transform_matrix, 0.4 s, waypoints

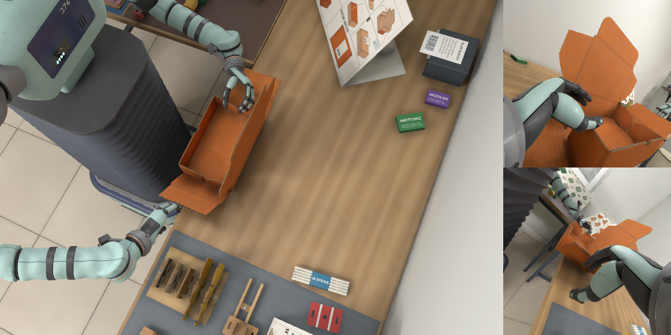R 401 -242 83, 6 33 -94, 17 93 33, 48, tips 13 9 104, 18 70 105, 3 70 105. L 408 115 74, 6 -98 -17, -98 -2 -19, 34, tips 15 -17 104, 18 -63 105, 4 -64 105. Base. Camera 808 -355 1212, -23 27 -94, 90 43 -9
right matrix: -0.983 0.174 0.057 0.401 0.183 0.927 0.326 -0.242 0.004 0.331 -0.943 0.083; gripper: 0.048; thumb: 0.013 0.009 0.104; index: 0.018 0.070 0.105; middle: 0.003 0.070 0.105
left matrix: -0.185 -0.981 0.058 0.408 -0.180 -0.024 -0.983 0.115 0.966 -0.193 -0.172 0.074; gripper: 0.034; thumb: 0.015 -0.017 0.104; index: 0.018 -0.063 0.105; middle: 0.004 -0.064 0.105
base: 0.000 0.000 0.000

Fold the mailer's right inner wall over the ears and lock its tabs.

right matrix: -0.983 0.179 0.041 0.403 0.183 0.961 0.208 -0.197 -0.003 0.212 -0.977 0.113; index: 0.018 0.070 0.106
left matrix: -0.187 -0.981 0.057 0.408 -0.179 -0.023 -0.983 0.115 0.966 -0.194 -0.172 0.072; gripper: 0.035; thumb: 0.012 -0.016 0.104; middle: 0.004 -0.064 0.104
